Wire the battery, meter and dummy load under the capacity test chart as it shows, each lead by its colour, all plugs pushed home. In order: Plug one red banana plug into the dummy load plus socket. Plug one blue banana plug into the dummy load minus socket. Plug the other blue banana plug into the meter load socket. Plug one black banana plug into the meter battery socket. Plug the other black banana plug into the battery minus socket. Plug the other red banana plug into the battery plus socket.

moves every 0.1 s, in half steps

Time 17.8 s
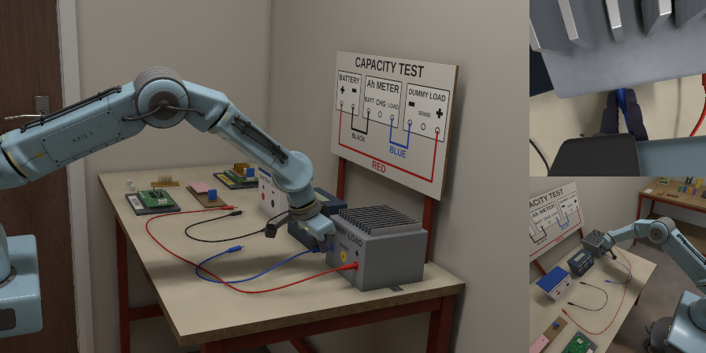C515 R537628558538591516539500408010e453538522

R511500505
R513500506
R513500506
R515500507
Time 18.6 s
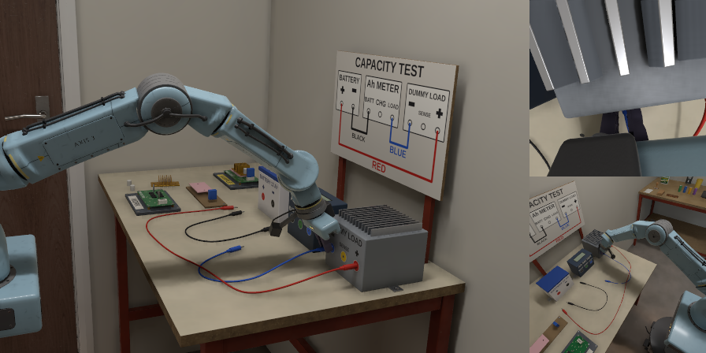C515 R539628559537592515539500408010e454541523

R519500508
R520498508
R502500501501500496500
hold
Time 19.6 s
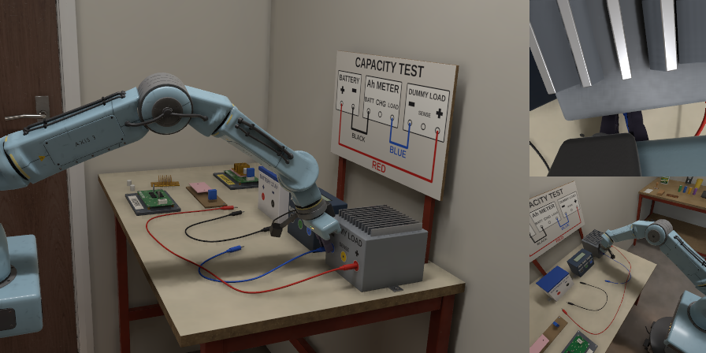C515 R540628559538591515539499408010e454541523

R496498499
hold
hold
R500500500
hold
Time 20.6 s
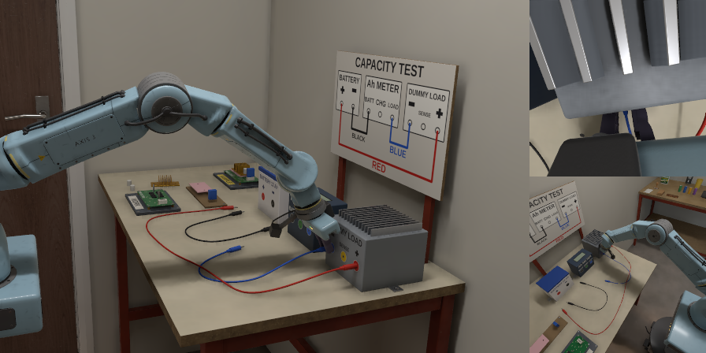C515 R539628559538591516539499408015e454541523

hold
R500496500
R496488501
R486480504
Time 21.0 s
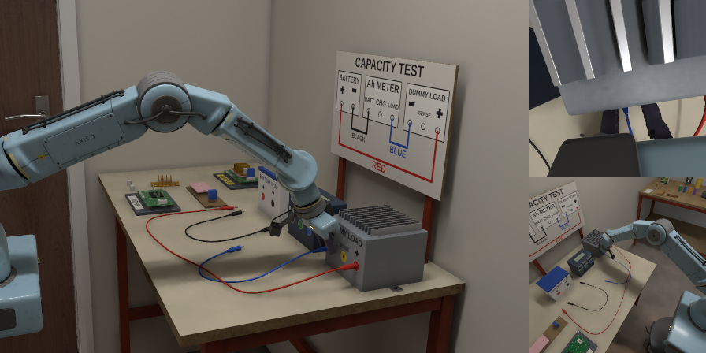C515 R539627559538591516539499408026e454540523

R469472507500498500500
R450468514500496500500
R428472522500490500500
R415484532500486500500
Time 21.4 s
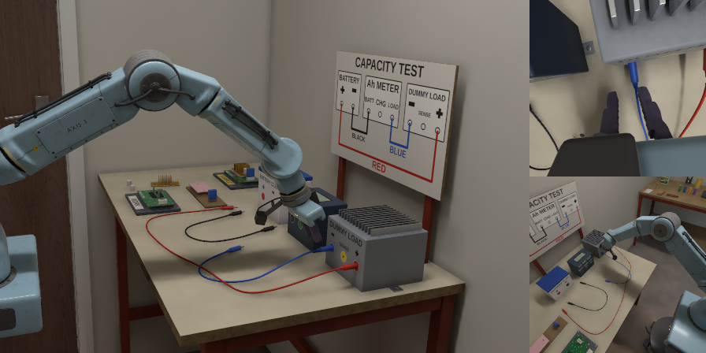C515 R529621562538591517542499409026e447529524

R407492538500484500500
R402498541500482500500
R402504541500482500500
R402510541500482500500
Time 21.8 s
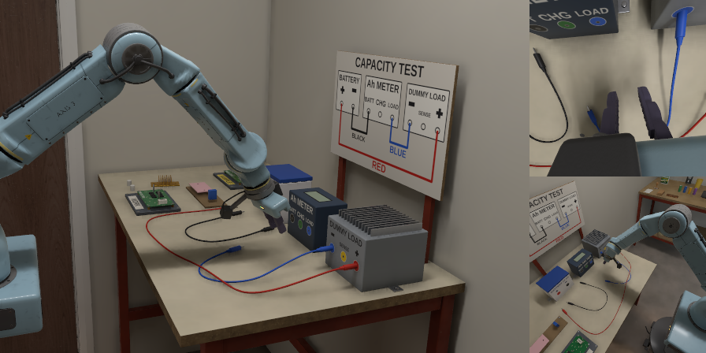C515 R508620570536591522554499416026e438517527

R403516541499482502500
R410522539499482502500
R427528532500486500500
R449530522502490501500
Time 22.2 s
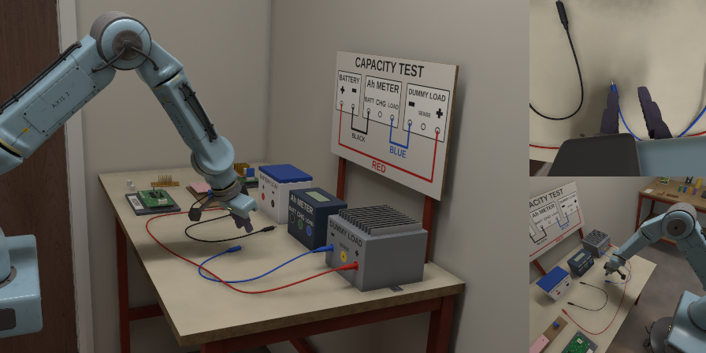C515 R490623577533591526563499422026e432513533

R474526511
R488520505
hold
R500502500
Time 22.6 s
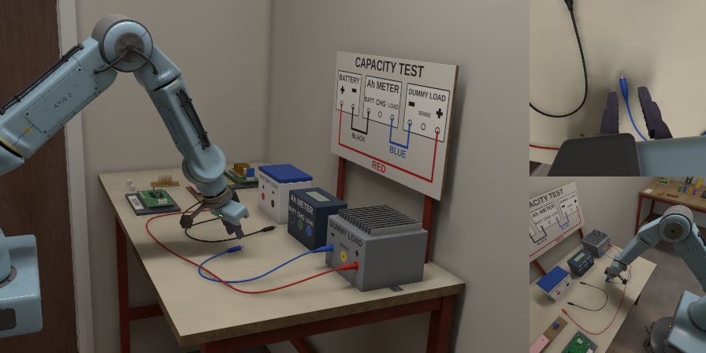C515 R485628580532591527565500424026e432514536

hold
hold
hold
R501512503
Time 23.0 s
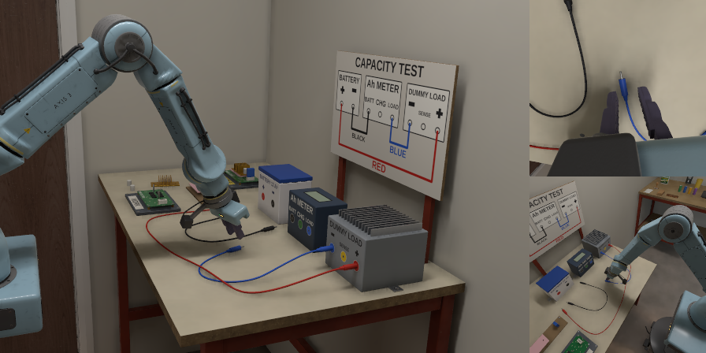C515 R485628579532591527565500424026e432514536

R503526505
R505536504
R504538501
R503530499
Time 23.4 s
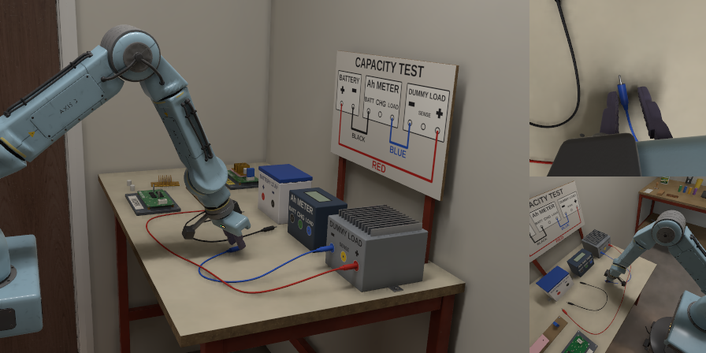C515 R486636580532591527565500424026e435519539

R503520499
R503512497
hold
hold
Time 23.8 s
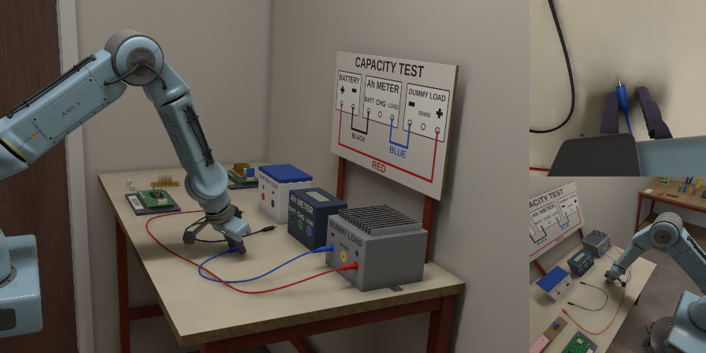C515 R486638580532591527565500424026e437521539

R500500500498500499474
hold
hold
hold
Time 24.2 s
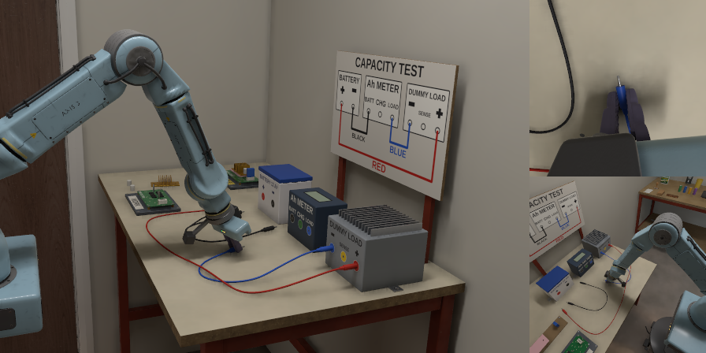C515 R486638580532591527565499424011e436521540

hold
hold
hold
hold
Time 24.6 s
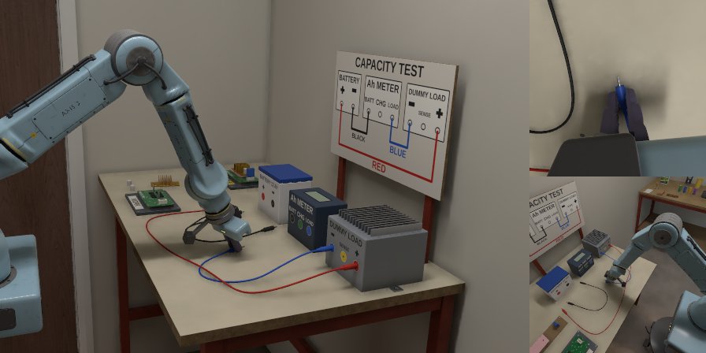C515 R486638580532591527565499424010e436521540

R504486499
R511472497500502500500
R532462497500508500500
R556462496500516500500
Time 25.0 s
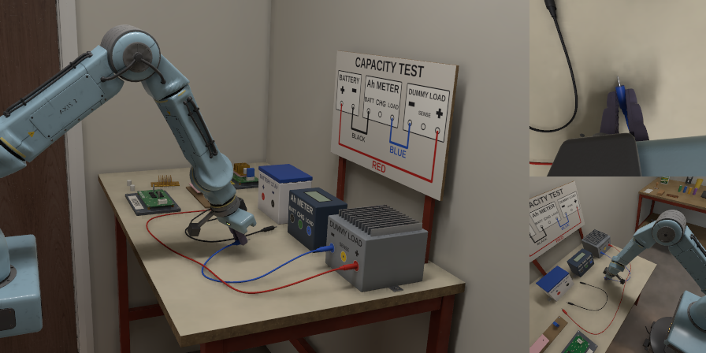C515 R491632579533591525562499421010e436519538

R576466496500522500500
R590476499500524500500
R599484505500526500500
R598492509500526500500
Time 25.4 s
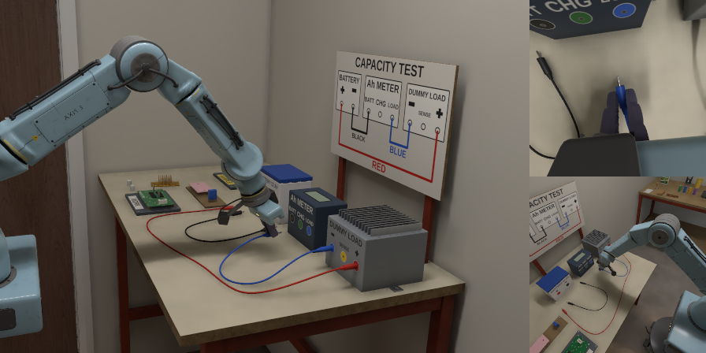C515 R511628580537591519546499411010e439524538

R579496514501520498500
R558500514501512498500
R536500511
R521500507
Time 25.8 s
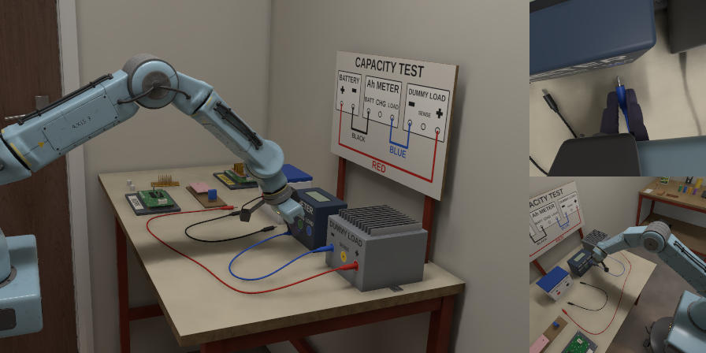C515 R522628582539591516539499408010e444533542

hold
hold
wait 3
R504500501
R507500504
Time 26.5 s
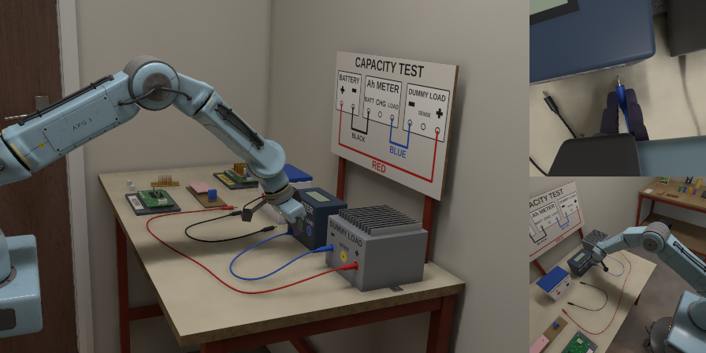C515 R523627583539591516540499408010e444534542

R509500505
R509500505
R511500504
R511500504
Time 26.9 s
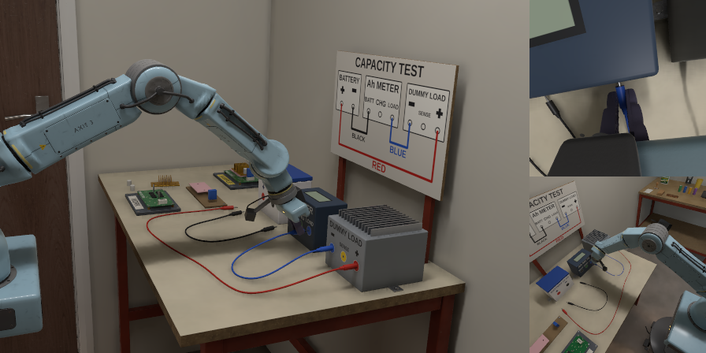C515 R525627584539591516540499408010e445536542

R511500505
R511498505
R513498506
R513498506
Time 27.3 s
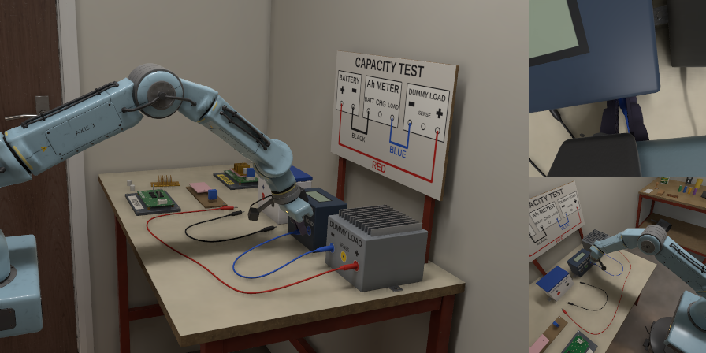C515 R527628584538591516539499408010e446538542

R515498507
R515498507
R517498507
R515498507
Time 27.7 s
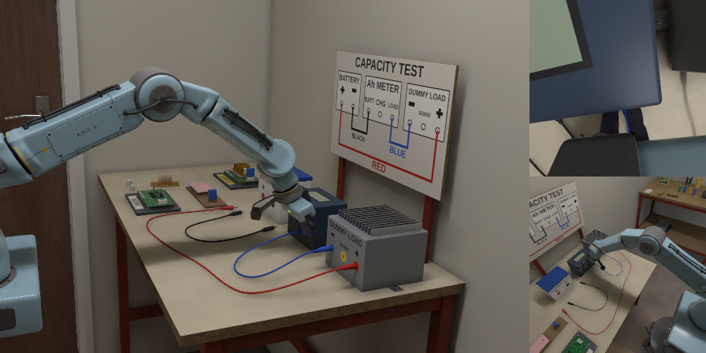C515 R528628585538591515539499408010e447540543

R517498507
R519498508
R520498508
R502502501500500500500
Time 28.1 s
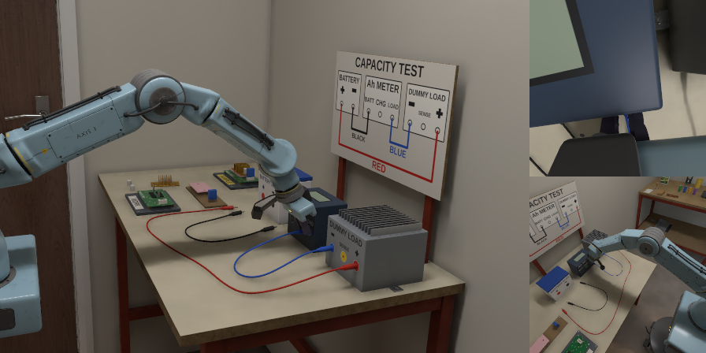C515 R529628585537592515539499408011e448541543

R500500500501500498500
hold
hold
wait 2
R500498500501498496500
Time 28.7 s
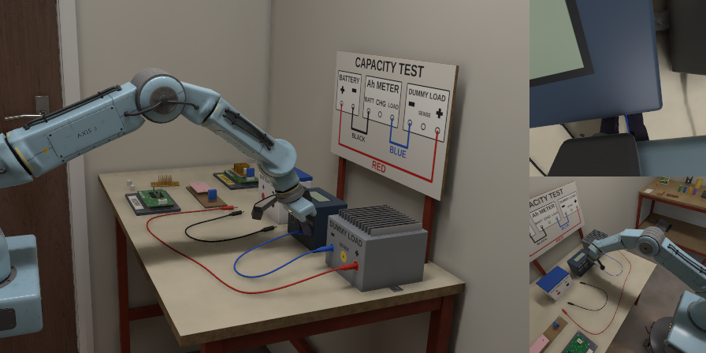C515 R529628585537591515539499408010e447540543

R498498499
hold
hold
R498498499500500500515
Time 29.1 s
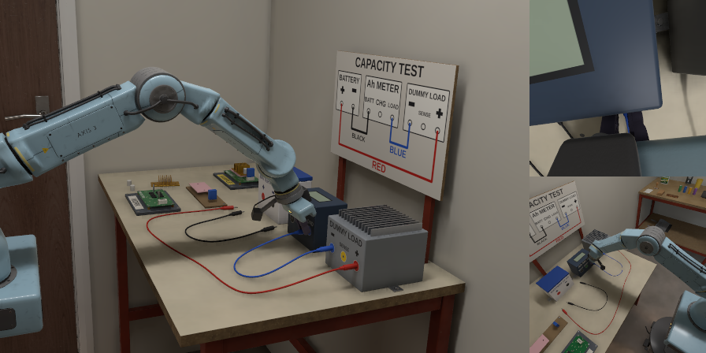C515 R529628585539591516540499408010e447539543

hold
hold
hold
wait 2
R498496499
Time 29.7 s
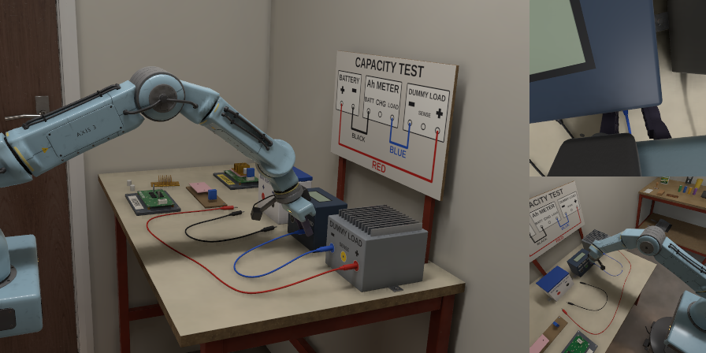C515 R528627585539591516540499408026e447539543

R496488501
R489478507
R480470517500498500500
R467470532500494500500
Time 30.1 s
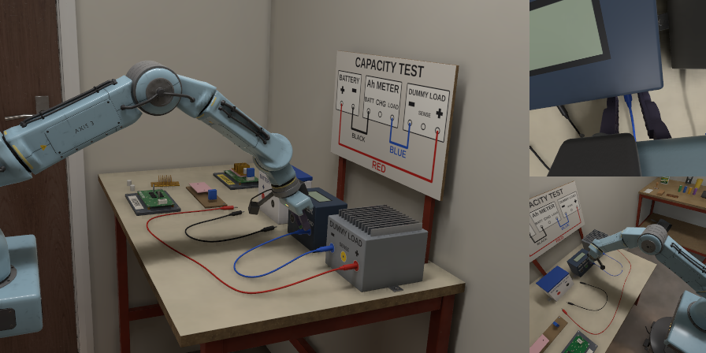C515 R526623587539591516540499408026e445535543

R459478550500488500500
R453488569500482500500
R451498577500480500500
R453508578500480500500
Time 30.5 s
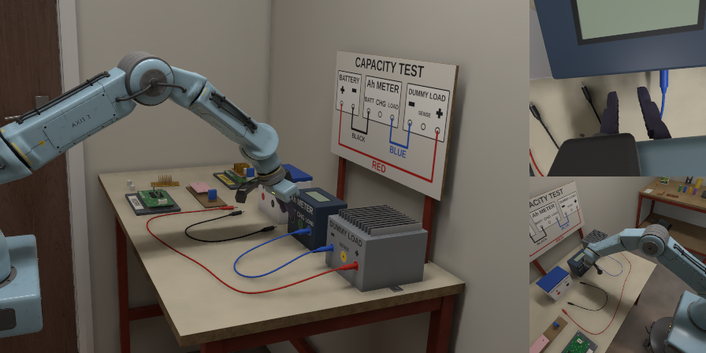C515 R516620600537591521551499414026e440532548

R454518580499480502500
R460524574499482502500
R471528554500486500500
R481528534500492500500
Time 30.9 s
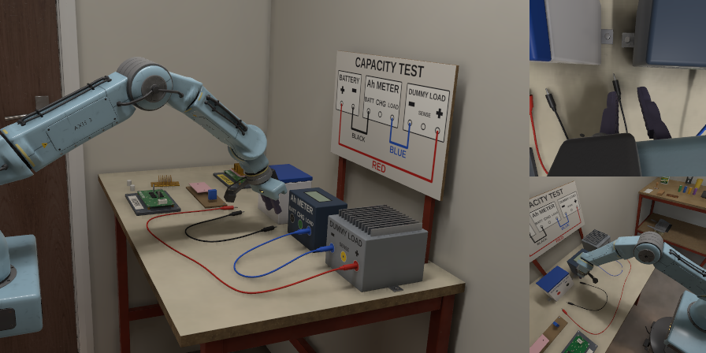C515 R508625615533591525561499421026e438536555

R490524520500496500500
R496516507
hold
hold
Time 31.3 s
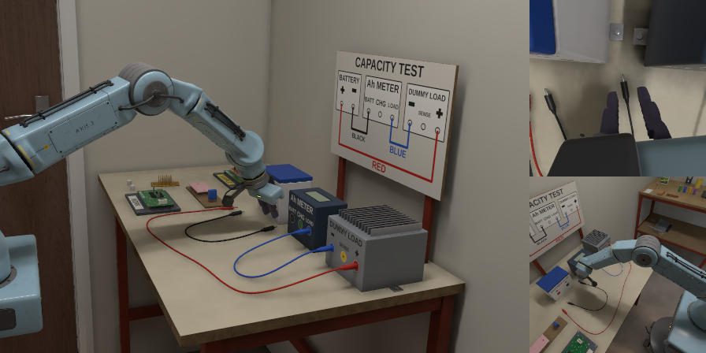C515 R506629618533591525563499422026e438539557

hold
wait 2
R500512500
R500526500500502500500
R501536498500504500500
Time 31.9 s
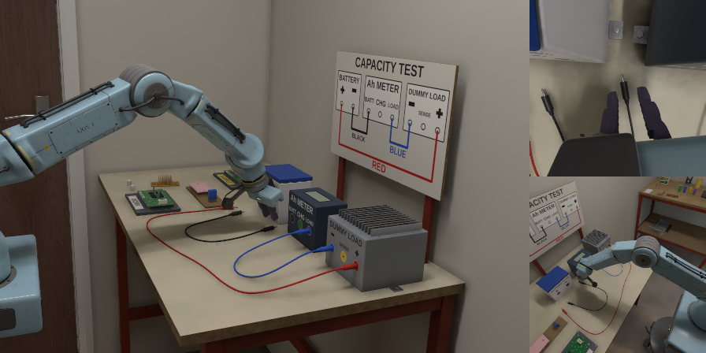C515 R506631618533591525562499422026e439540558

R501538498501504498500
R501532496
R501520498500502500500
R503512497
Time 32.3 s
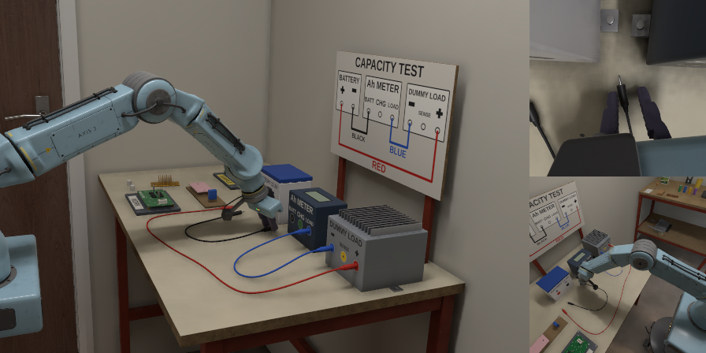C515 R506638617534591525561499420026e439544559

hold
hold
R500500500500500500474
hold
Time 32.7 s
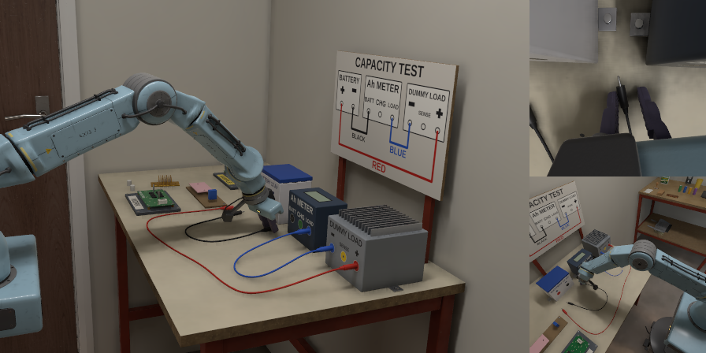C515 R507638617534591525560499420026e440544560

hold
hold
hold
hold
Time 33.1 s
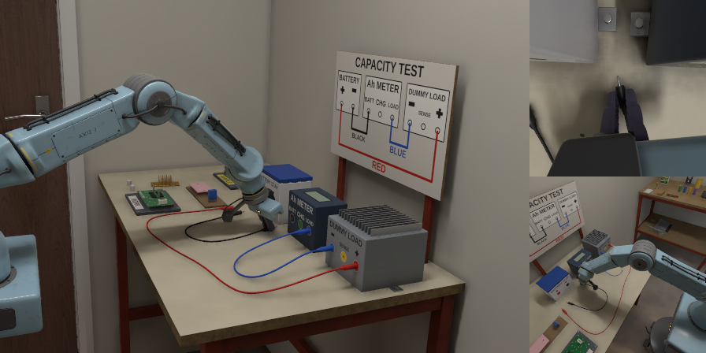C515 R507638617534591524560499420010e440544560

hold
hold
R499490497
R497480495500502500500
R500468485500510500500
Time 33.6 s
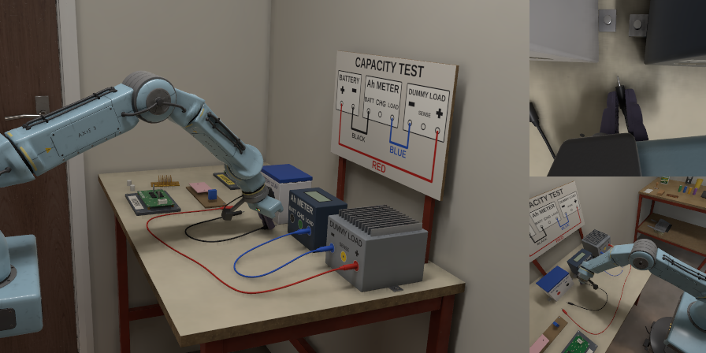C515 R507636616534591524560499420010e439543559

R503462476500518500500
R512462462500524500500
R519468452500526500500
R524480457500522500500
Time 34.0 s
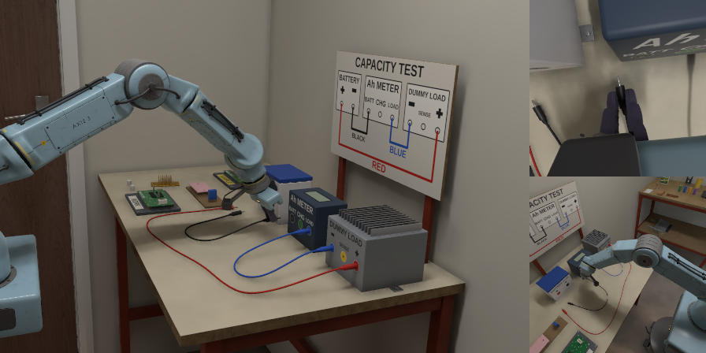C515 R509629609538591519546499411010e436536558

R523490472500514500500
R521496486500508500500
R514500494
hold
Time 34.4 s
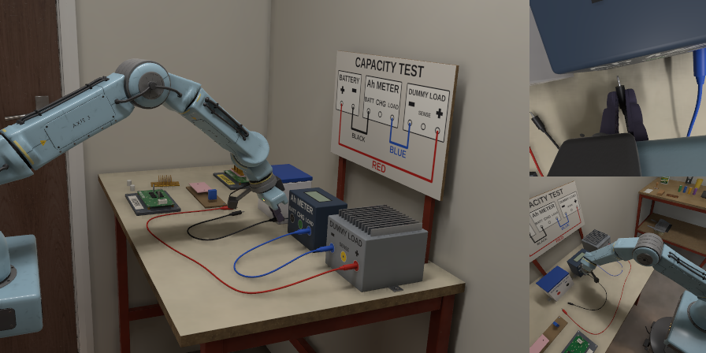C515 R513627604539591516539500408010e437536557

hold
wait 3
R501500503
R507500504
R509500505
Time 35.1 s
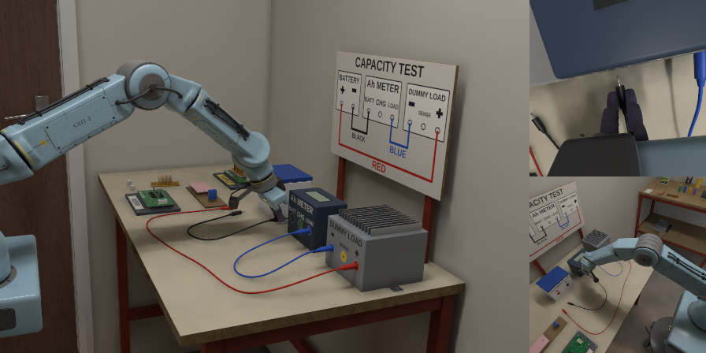C515 R514627605539591516539499408010e437537557

R510502503
R511500505
R511500505
R511500505
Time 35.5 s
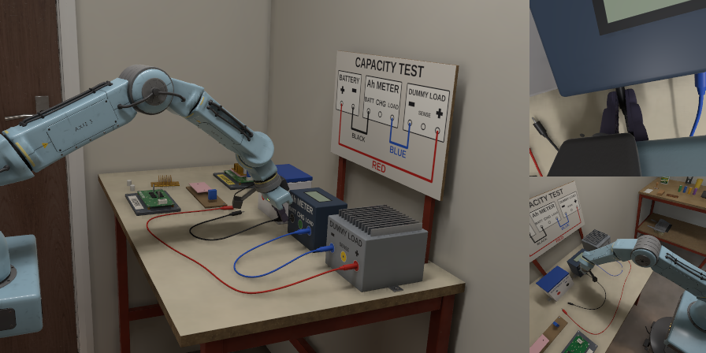C515 R516627606539591516539499408010e438539557

R511500505
R513500506
R513500506
R513500506
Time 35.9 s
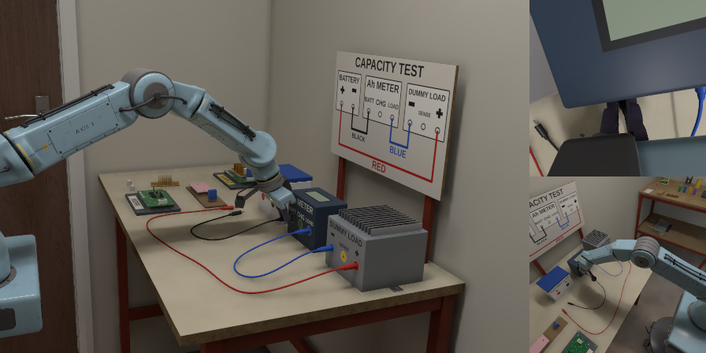C515 R518627607538591516539499408010e439541558

R515500507
R517500507
R515500507
R515500507
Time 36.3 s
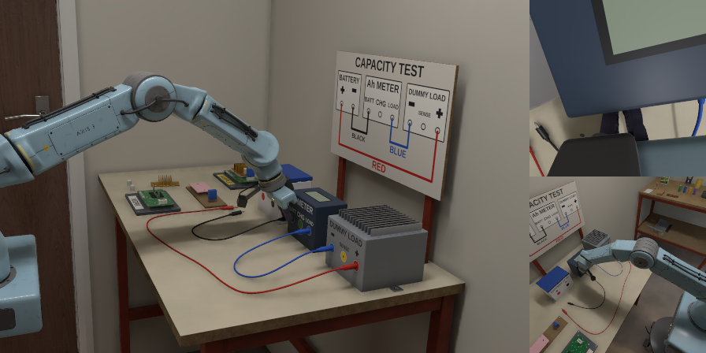C515 R519627607538591515539499408010e440543558

R517500507
R519500508
R502502501500500500500
R502502501501500498500
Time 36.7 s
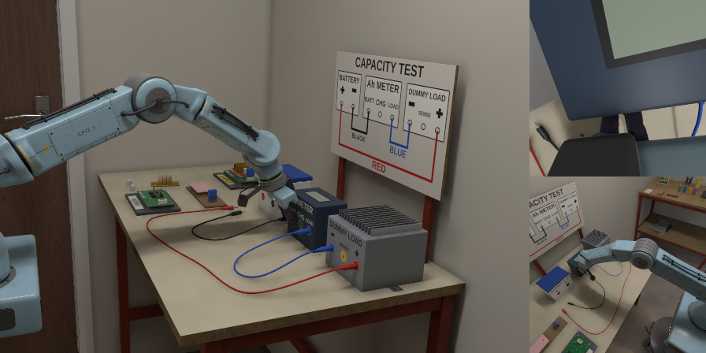C515 R519627607537592515539499408010e440543558

hold
hold
hold
hold
R500500500501498496500
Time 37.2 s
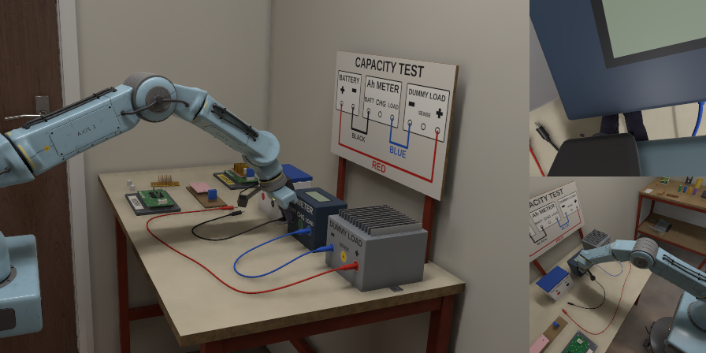C515 R519627607537591515539499408010e440543558

R498500499
R496500499
hold
hold
R500500500500500500500
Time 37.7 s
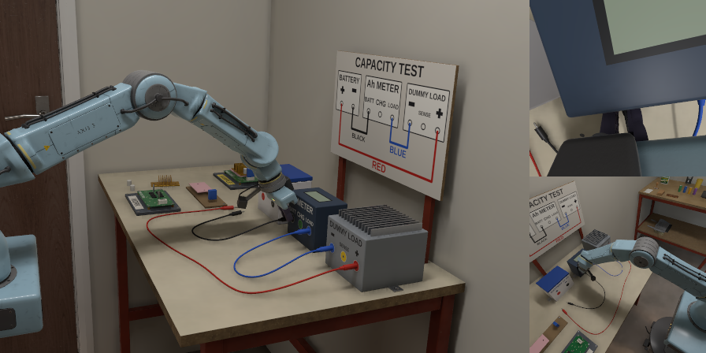C515 R519628607539591516540499408010e440542558

hold
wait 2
R500500500500500500516
hold
hold
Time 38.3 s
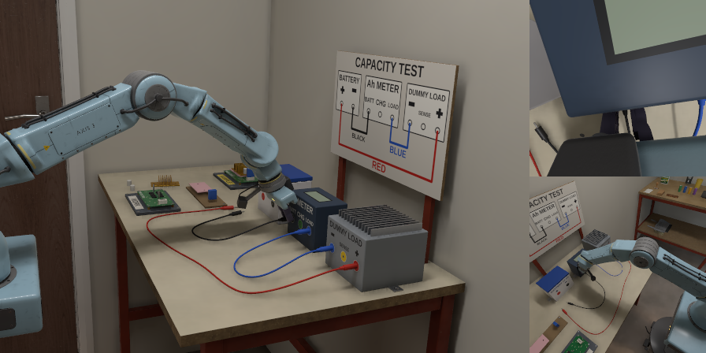C515 R519628607539591516540499408019e440542558

hold
R498496499
R494490500
R488480505499500502500
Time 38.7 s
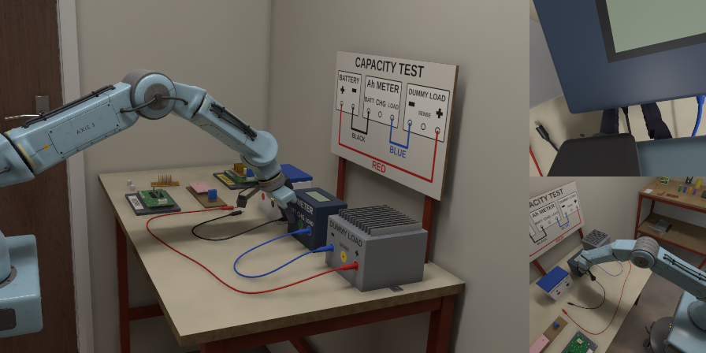C515 R518627607539591516540499408026e439541558

R477472514
R462468528500498500500
R448474547500492500500
R439482561500484500500
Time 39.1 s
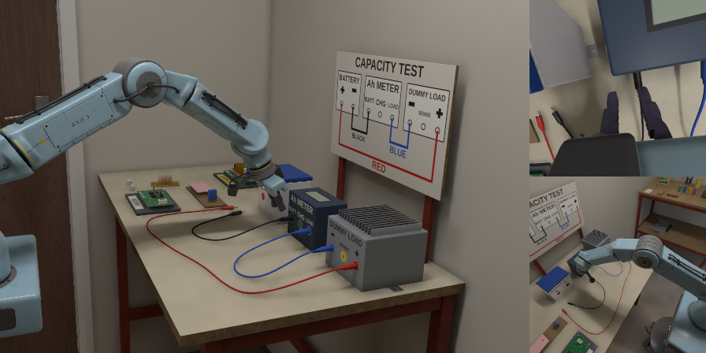C515 R511620613538591517542499409026e434535560

R436492570500482500500
R435498574500482500500
R435506576500482500500
R435512574500482500500
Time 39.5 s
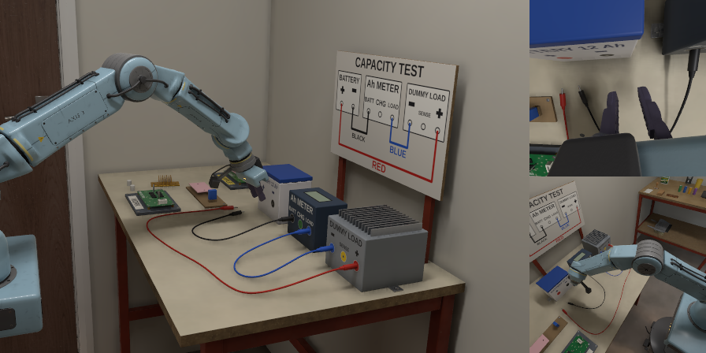C515 R497620629536591522554500416026e427534567

R436518577500484500500
R443524570500484500500
R454528555500486500500
R467528538500492500500
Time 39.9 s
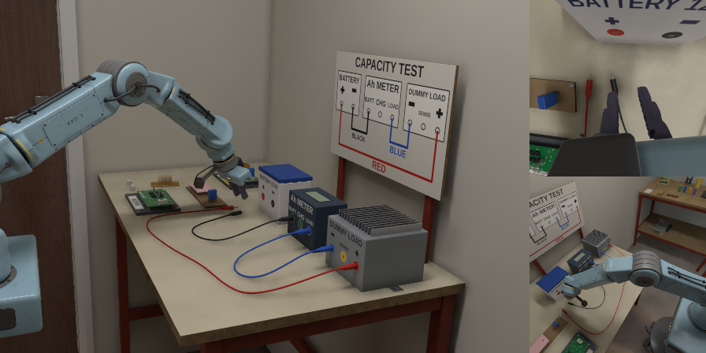C515 R484625643533591526564499423026e423538574

R482524524500496500500
R495516509
R500508500
hold
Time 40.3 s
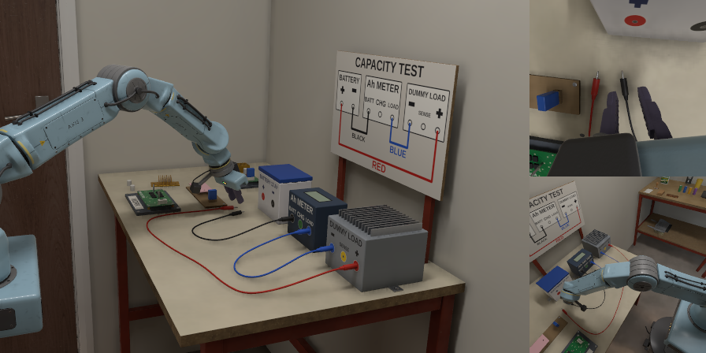C515 R482629646532591527565499424026e422541576

hold
R500500500
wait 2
R502514501500504500500
R503526503500506500500
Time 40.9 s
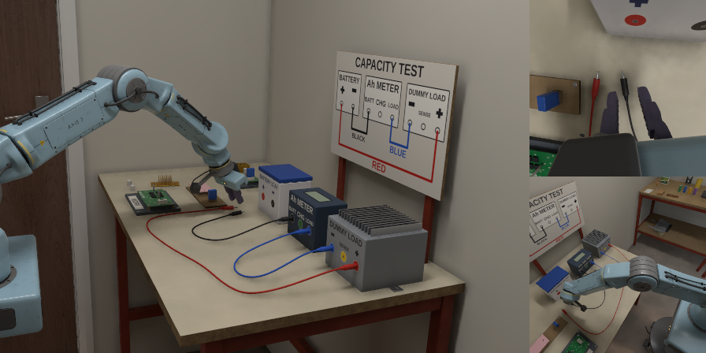C515 R482629646533591526564499423026e422542577

R505536504500508500500
R506536500500508500500
R504530499500506500500
R503522497
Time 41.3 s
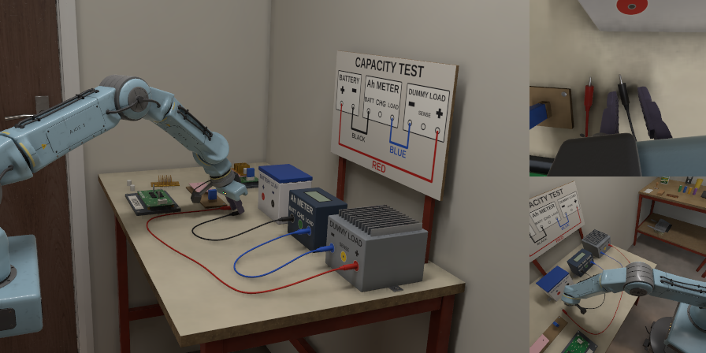C515 R483637647534591525560499420026e422547580

R501512496
R501506498
R500504500
R500502500500500500474
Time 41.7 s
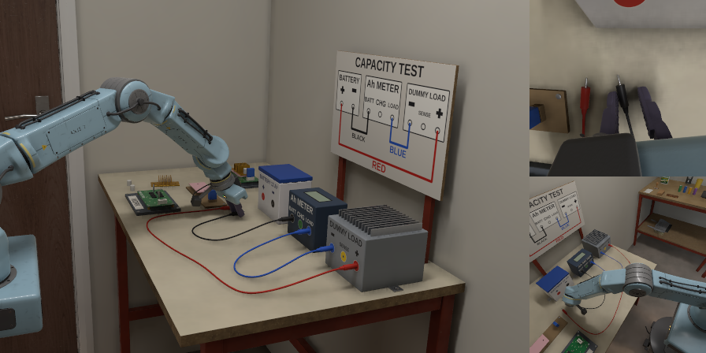C515 R483639646534591525560499420026e422548580

hold
hold
hold
hold
